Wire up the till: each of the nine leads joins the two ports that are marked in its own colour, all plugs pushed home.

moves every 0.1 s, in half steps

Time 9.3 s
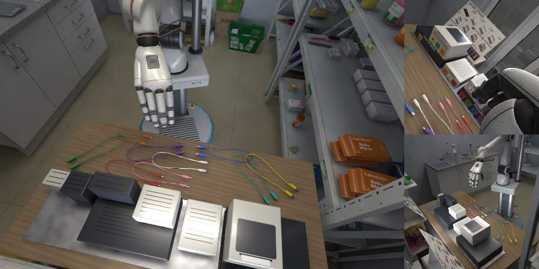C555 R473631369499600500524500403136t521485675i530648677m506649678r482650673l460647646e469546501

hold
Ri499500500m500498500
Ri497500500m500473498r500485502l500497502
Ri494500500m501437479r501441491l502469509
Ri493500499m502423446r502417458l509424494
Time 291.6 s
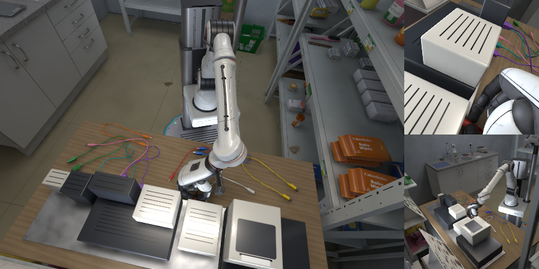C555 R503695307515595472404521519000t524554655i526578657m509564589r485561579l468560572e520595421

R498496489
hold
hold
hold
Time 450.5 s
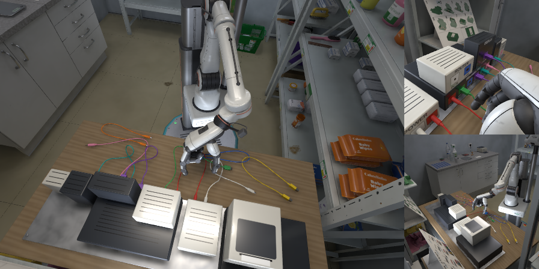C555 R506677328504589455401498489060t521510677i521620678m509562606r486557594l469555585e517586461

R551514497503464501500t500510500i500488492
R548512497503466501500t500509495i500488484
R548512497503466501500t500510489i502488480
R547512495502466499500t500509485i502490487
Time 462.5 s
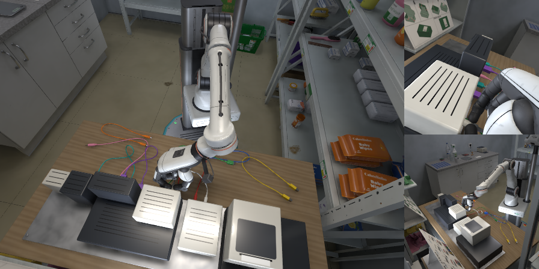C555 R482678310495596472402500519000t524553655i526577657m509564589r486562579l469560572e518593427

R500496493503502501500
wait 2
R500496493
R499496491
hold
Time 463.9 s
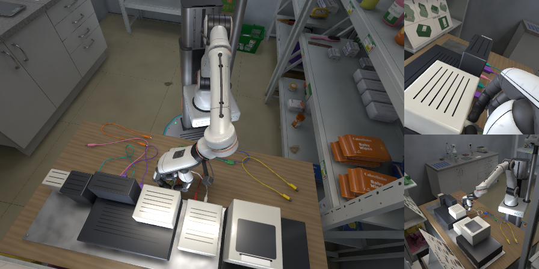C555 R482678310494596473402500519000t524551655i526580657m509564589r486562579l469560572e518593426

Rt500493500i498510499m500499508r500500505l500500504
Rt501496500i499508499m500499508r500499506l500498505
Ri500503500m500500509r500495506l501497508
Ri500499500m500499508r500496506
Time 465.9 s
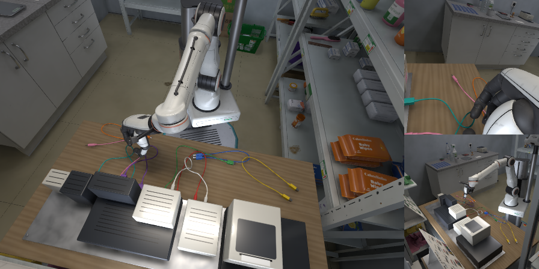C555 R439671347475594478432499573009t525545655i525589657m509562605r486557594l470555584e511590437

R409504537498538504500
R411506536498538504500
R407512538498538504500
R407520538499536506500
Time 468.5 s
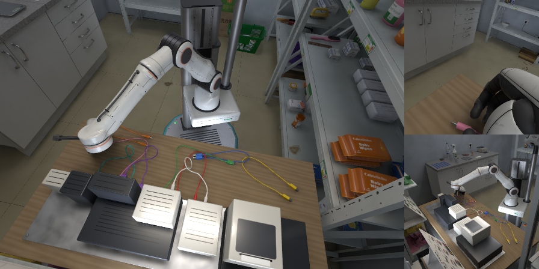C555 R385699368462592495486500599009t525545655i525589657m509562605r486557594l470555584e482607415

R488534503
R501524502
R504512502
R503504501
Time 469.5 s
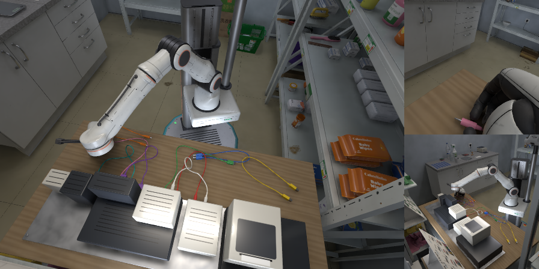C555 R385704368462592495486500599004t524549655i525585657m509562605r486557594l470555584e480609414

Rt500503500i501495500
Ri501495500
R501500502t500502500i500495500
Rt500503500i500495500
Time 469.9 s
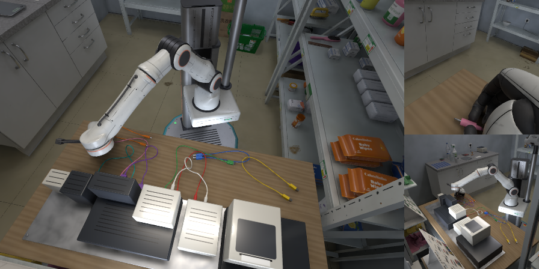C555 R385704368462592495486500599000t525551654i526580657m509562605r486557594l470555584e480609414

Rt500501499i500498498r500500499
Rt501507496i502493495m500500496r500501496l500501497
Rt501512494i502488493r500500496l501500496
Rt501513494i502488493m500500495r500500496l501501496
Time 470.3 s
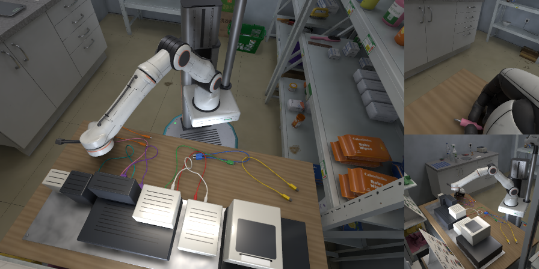C555 R385704368462592495486500599000t525552653i527578655m509562602r486558591l470556582e480609414

Rt501509496i501491496m500500495r500500496l501501496
Rt501505498i501495498r500500496
Rm500500496r500501496l500501497
Rm500500496r500501496l500501497
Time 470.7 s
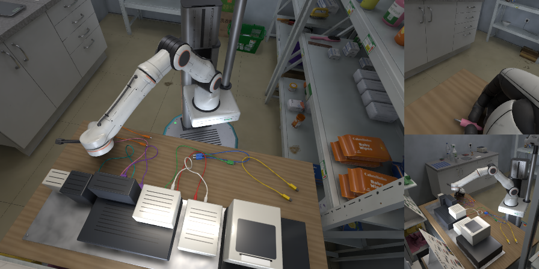C555 R385704368462592495486500599000t525552654i526578656m509562597r486557586l470557578e480609414

R503486501t501509496i501492496m500500496r499501496l500501497
R507462500t501511495i502490495m500500496r499501496l500501497
R512432499498496501500t501512495i502489495m500501496l500501497
R516414502498492501500r500502498l500501498
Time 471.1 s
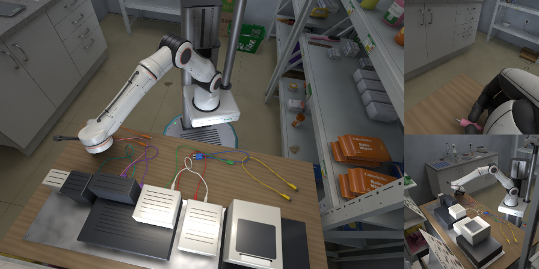C555 R386697367461592494485500599000t525552654i526578656m509563591r486559581l469559573e482607416

R518404502500484500500t502514494i502488494m500501498
R519408504500474500500t502516492i503485492m500501499r500502499
R521410506500466500500t503519490i504483489
R523412506500464500500t503521488i504480487
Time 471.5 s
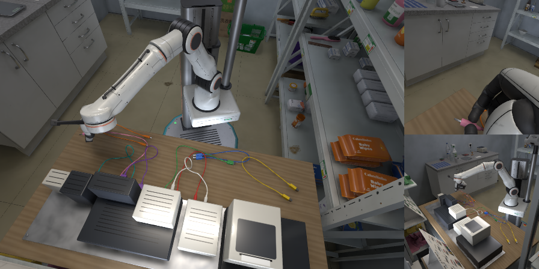C555 R390677367463592487467501594000t525553654i526578656m509564589r486560580l469559573e491597426

R525412505501464502500t503524487i505478486
R524412508501464502500t504526485i506476484
R523412506500466500500
R522410504500464500500
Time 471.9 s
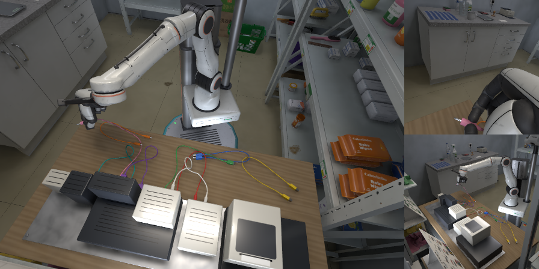C555 R395658368468592478443500582000t525553654i526578656m509564589r486561580l469559572e502590439

R520412501500464500500
R518412498498464501500
R503422483498464501500
R482444462500464500500
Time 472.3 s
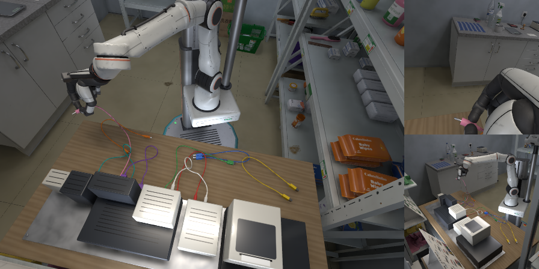C555 R398640366475592470423500564000t525553654i526578656m509564589r486561580l469559572e508588448

R464482447500464500500
R456522445498464501500t503523487i505478486m500500499r499501499
R458554456498464501500t504526485i506476484
R466572470497464502500
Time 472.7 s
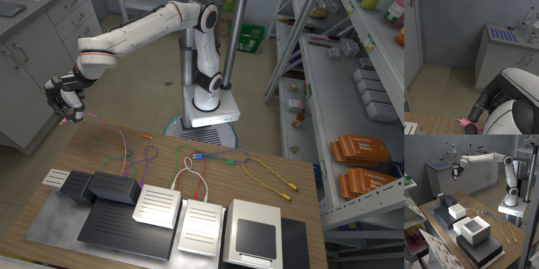C555 R390643355485593466409500541000t525553654i526578656m509564589r485561580l469559572e503589444

R475584481497468502500
R481592489497474502500
R486596493497484502500
R488600496
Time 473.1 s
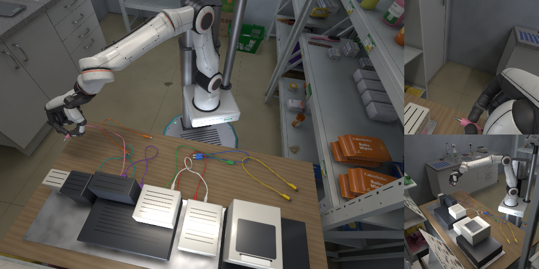C555 R386661351492592462402500521000t525554654i526578657m509564588r485561580l469559572e500590443

R488602493498500501500
R489602491
R491600482
R493596468
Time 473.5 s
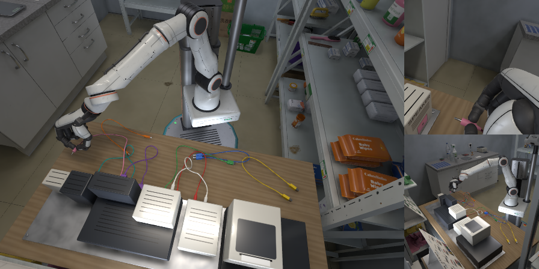C555 R383683349492592462402500521000t525554654i526578657m509564588r485561580l469559572e494592438

R496580462
R499556467
R502530477
R503510491
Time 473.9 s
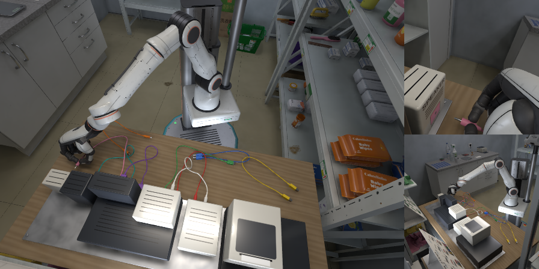C555 R382696341492592462402500521000t525554654i526578657m509564588r485561580l469559572e488597431

R502500499t503524486i505477485
Rt502520489i504480488m500501499r500501498l500501499
R501500502t502516492i503484491m500501497r500501497l500501498
Rt501512494i502488493m500501498
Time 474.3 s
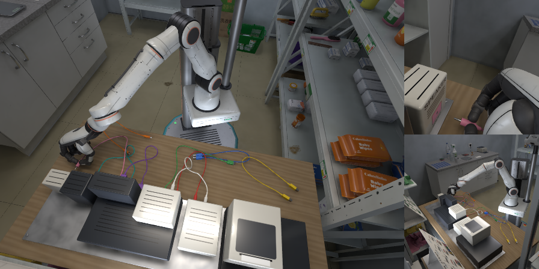C555 R382696341492592462402500521000t525553654i529578657m509565587r485562578l468560571e488597430

Rt501511494m500500501r500501500
Ri498489493r500500501l501499501
hold
hold
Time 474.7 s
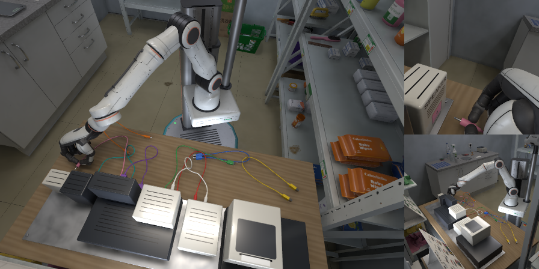C555 R382696341491592462402500521000t524553654i526578657m509565588r486561579l469559571e488597430

hold
hold
R498492487506496498500
R497488471512494497500
R496490462515494497500t503513493i503487493m500499501l501500501
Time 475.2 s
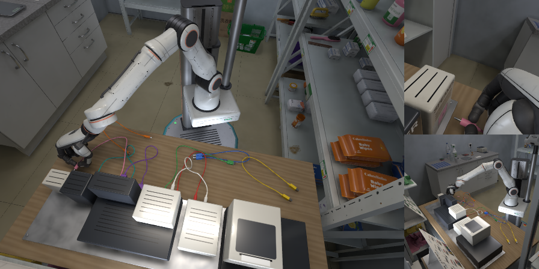C555 R382695337494594467402500518000t524553654i526578657m509565588r486561579l469559571e487598428

R497494463513494498500
R498496479t503516492i503485491
R500496493502498499500t503519490i502483489
Rt502515492i500486492m500501499
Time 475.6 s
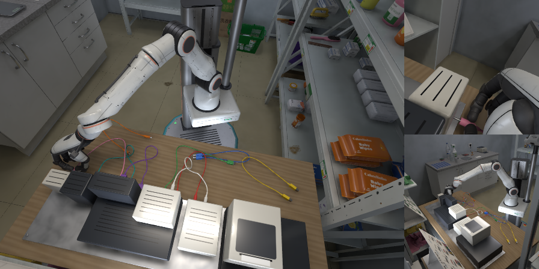C555 R381695334496596472401500516000t524553654i528577657m509564589r486562579l469560572e484601424

R501498502t502512494i500489494
hold
Rm500500501
hold
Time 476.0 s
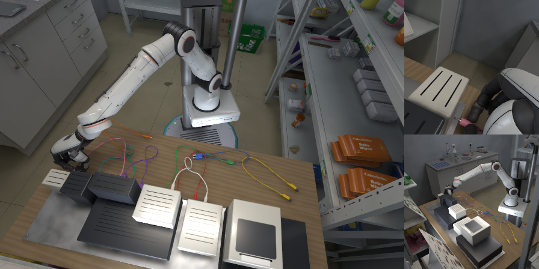C555 R381695334496596471401500516000t525553655i527577657m509565588r486562579l469560572e484601424

hold
hold
hold
R502496503503502501500
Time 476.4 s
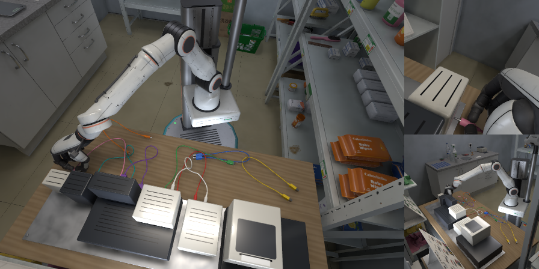C555 R381695334496596472401500516000t525553655i527577657m509565589r486562579l469560572e484601424

R501496502506504501500
R501496497504504499500
R501498494
R499498496
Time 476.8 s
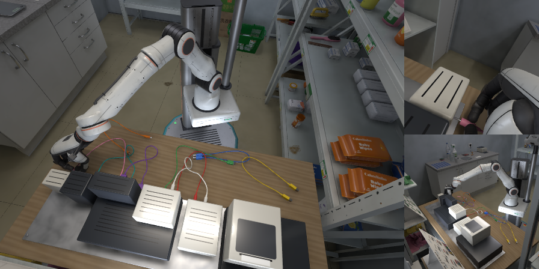C555 R381695333495597474402500518000t524553654i527577657m509565589r486562579l469560572e484602422

R501498494t503515492i502487492m500499500
Rt504518490i503484490
Rt504520489i503481488
R501496497t505523487i505479487
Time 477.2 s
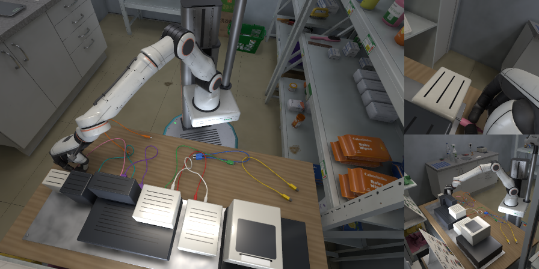C555 R381695333495596474402500518000t524553654i526577657m509564589r486562579l469560572e484603422

Rt504519489i504483489m500501499
Rt503515492i503487492m500501498r500501498l500501499
Rt502512494i502489494r500501499
Rm500499500
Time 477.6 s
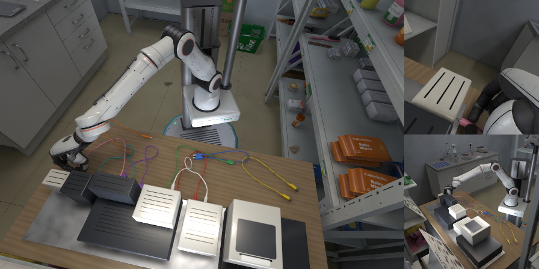C555 R381695332495597474402500518000t524553655i526577657m509565587r486562578l468560571e483603422

Rt503515492i503486492r499499501l501499501
R503498501t503512494i502489494m500500501
R502498499498500501500t503514493i502487493
R501498494t503516491i501484490m500500501
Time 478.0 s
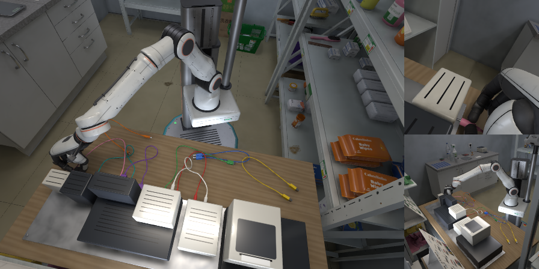C555 R381695332495596474402500519000t524553655i527578657m509564588r485561579l469559572e483603421

R500500493497498502500t504519490i503482489
R501500490494498502500t504521488i503480487
R502500492494500502500t504524486i504478485
R502500492496500501500t505526484i505475483
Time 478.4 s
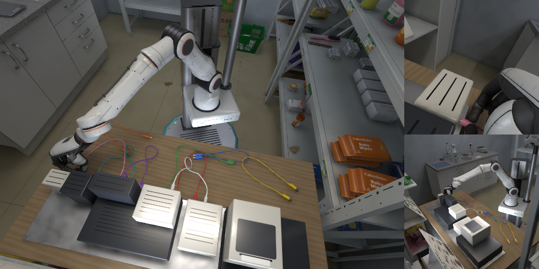C555 R380696331494595471402500519000t524553654i526578657m509564589r485561579l469559572e483603422

R501498490496498501500
R500498493
hold
hold
hold
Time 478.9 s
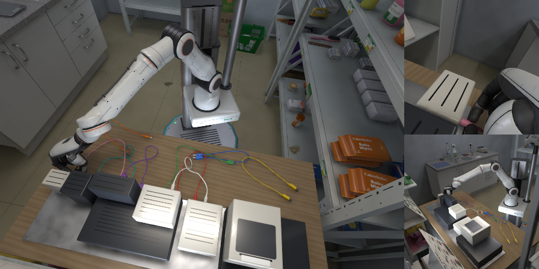C555 R380696330495595469402500518000t524553654i526578657m509564589r485561579l469559572e483603422

hold
hold
hold
R501498497
R501498494
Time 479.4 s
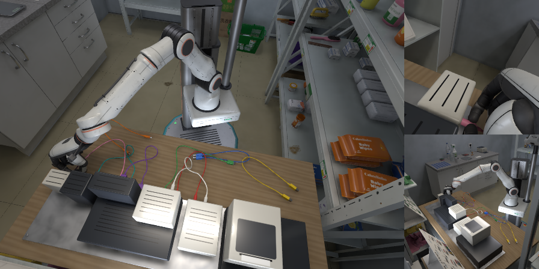C555 R380696330495595469402500518000t524553654i526578657m509564589r485561579l469559572e483603421

hold
hold
R502498499t503514493i503487492
R503498501t500501500i500499500l500500501
Rt500499500i500501500l500500501
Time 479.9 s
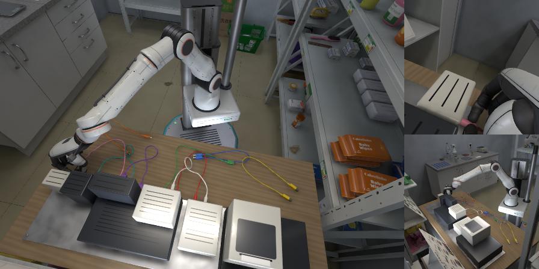C555 R380695330495595469402500518000t524553655i527578657m509564589r485561579l468559572e483603422

Rt500498500i499502500l501500500
Rt500497500i500502500l501500500
R501500502t500497500i500502500
Rt500492500i499509500m500499506r501497504l501497503
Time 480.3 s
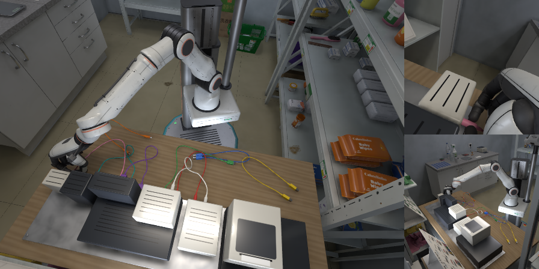C555 R380696329495595469402500518001t524550655i526581657m509564589r485561579l468559572e483603421

Rt501495500i499510499m500499508r501496505l501498504
Ri499506499m500499508r500498509l501498508
Ri500501500m500500509r500499505l501500505
Rm500499508r500500503l501499503
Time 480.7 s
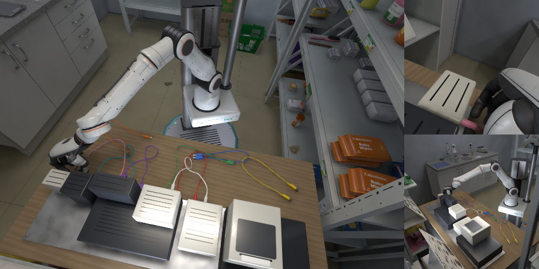C555 R380696330495595469402500518010t524545655i525589656m509562597r486558587l469557579e483603421

Ri500499500m500500503r500500503l500500502
R502494503m500500503r500500503l500500502
R504480509r500500503l500500502
R506464520r500500503l501500502
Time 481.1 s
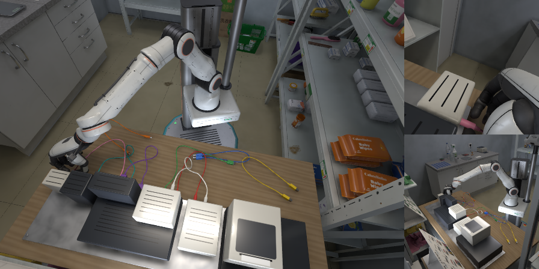C555 R380694330495595469402500518009t524545655i525589657m509562605r486557591l469556582e484602422

R506446530r500500503l501500502
R507436536l501500502
R508430538l500499501
R509432535l500499501
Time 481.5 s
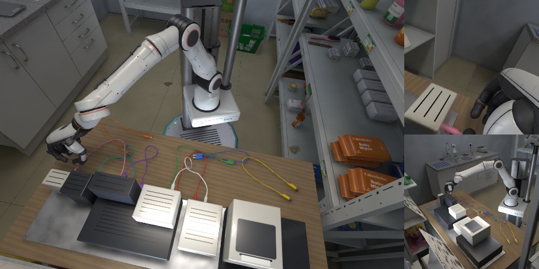C555 R382681337494595469402500518009t525545655i525589657m509562605r486557594l470556584e488597429

R507448529
R504464521
R504482509
hold
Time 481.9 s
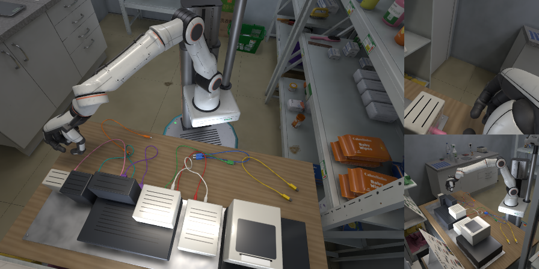C555 R382674342494595469402500518009t524545655i525589657m509562605r486557594l469555585e491595433

hold
R501498502
hold
Rt500496506i498506508
Rt499480517i496524519
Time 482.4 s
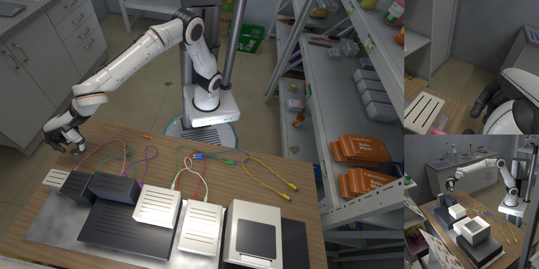C555 R382673342494595469402500518011t524544656i524590659m509562605r486557594l469555585e491595433

Rt500460522i496545520
Rt499453515i498545510
Rt498460503i501527501
Ri501514497
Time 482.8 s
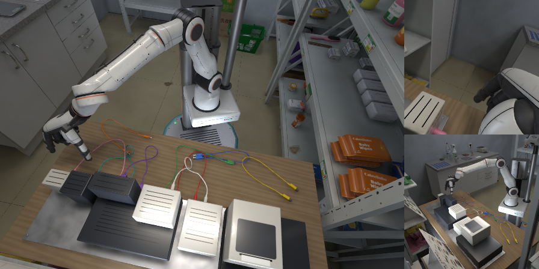C555 R382673342494595469402500518092t523490677i521643678m509562605r486557594l469555585e491595433

hold
Rt499497499
hold
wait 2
R521484510t500506502i500495502
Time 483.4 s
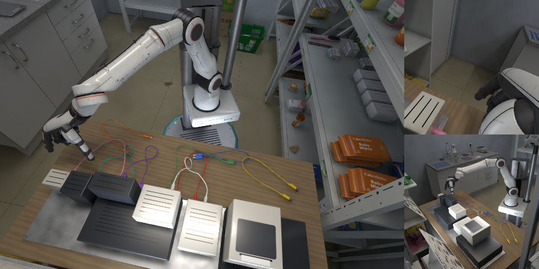C555 R382673342494595469402500518100t521484675i521648676m509562605r486557594l469555585e491595433

R542470523t500512502i500486502
R561452534t500516501i500482502
R571448537
R582448536t500509499i500491499
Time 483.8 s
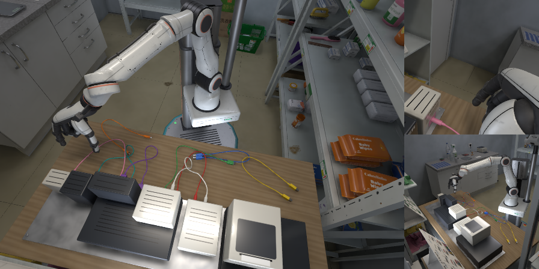C555 R394665347494595469402499518075t522500677i521630678m509562605r486557594l469555585e501590442

R587452533t500510500i500490500
R592460525t500513500i500489500
R596468518t500513500i500487500
R599476511t500511500i500489500
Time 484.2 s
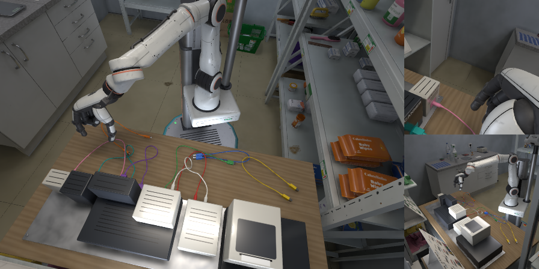C555 R413657353493595469402499518054t522514677i521617678m509562605r486557594l469555585e513587454

R602480504t500510500i500488500
R602486502t500510500i500488500
R601490500t500509500i500488500
R603492496501496497500t500509500i500487500
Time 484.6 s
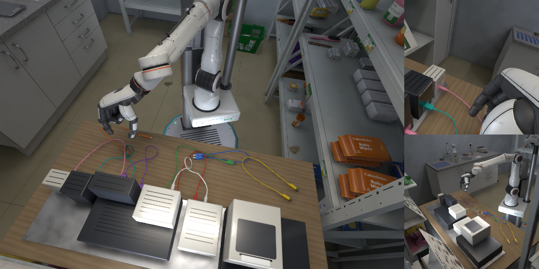C555 R435653353493595469402499518034t522526677i521601678m509562605r486557594l469555585e520586464

R599494494501492497500t500510500i501487500
R599496494499486496500t500511500i500494500
R599496494497480495500t500511500i500495500
R600498491497476495500t500502499i500495499
